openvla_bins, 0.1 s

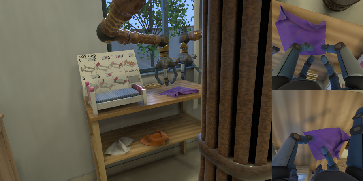R 357 -101 1389, 3 98 21, -34 21 -92, 42, tips 0 -31 179, 144 0 160, 0 31 179, -146 0 158. L 214 -59 1282, 15 95 29, -16 31 -94, 43, tips 0 31 179, 31 0 179, 0 -31 179, -31 0 179. Base. Camera 1144, -8 -96 -26

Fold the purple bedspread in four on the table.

125 126 133 129 119 124 55 128 128 128 128 128 128 128 128 128 128 128 128 126 126 132 126 124 130 56 128 128 128 128 128 128 128 128 128 128 128 128 128 128 128
